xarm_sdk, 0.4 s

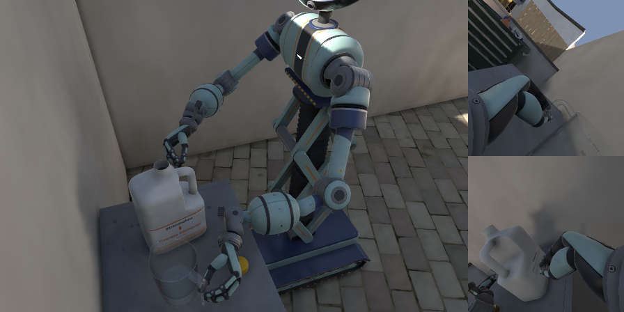R 608 171 131, -1 94 -35, 100 2 1, 0, tips 14 41 124, 21 51 125, 4 49 125, -12 51 122. L 638 611 91, 89 44 -12, 43 -90 -3, 4, tips 15 -38 123, 19 -57 125, 4 -57 125, -12 -55 121. Camera 694 1029 902, -22 -71 -67, -95 31 -1
right.set_servo_cartesian([607.9, 171.0, 131.5, 178.8, -69.8, 92.0])
right.set_gripper_position(0)
right.move_thumb(14.4, 41.3, 123.9)
right.move_index(21.3, 51.0, 125.4)
right.move_middle(3.9, 49.5, 124.7)
right.move_ring(-12.3, 50.8, 121.8)
left.set_servo_cartesian([637.8, 610.7, 90.9, -164.2, -83.0, 10.0])
left.set_gripper_position(37)
left.move_thumb(14.6, -38.0, 123.4)
left.move_index(19.1, -57.4, 124.8)
left.move_middle(3.9, -56.9, 124.8)
left.move_ring(-12.1, -55.0, 121.0)

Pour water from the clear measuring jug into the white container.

right.set_servo_cartesian([607.7, 171.0, 131.6, 178.8, -69.8, 92.0])
right.move_thumb(15.4, 45.3, 122.9)
right.move_index(20.6, 48.0, 124.3)
right.move_middle(4.0, 49.4, 124.0)
right.move_ring(-12.3, 51.5, 121.8)
left.set_servo_cartesian([635.6, 610.6, 128.0, -165.0, -83.2, 10.8])
left.set_gripper_position(0)
left.move_thumb(18.3, -66.0, 109.7)
left.move_index(19.9, -41.6, 118.1)
left.move_middle(4.4, -49.2, 121.5)
left.move_ring(-11.6, -50.5, 119.6)
